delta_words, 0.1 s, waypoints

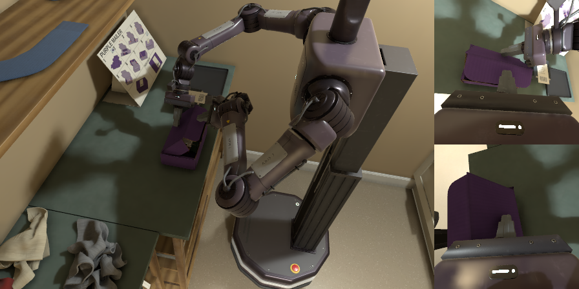R -129 893 896, -13 79 -60, -95 7 30, 0. L -30 827 862, -65 67 37, 17 -34 92, 0. Base. Camera 1823, 3 75 66, 100 -4 0

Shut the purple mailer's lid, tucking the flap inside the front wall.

R right 1 down 1 ccw 1 open 1 L down 20 open 1 B500501500
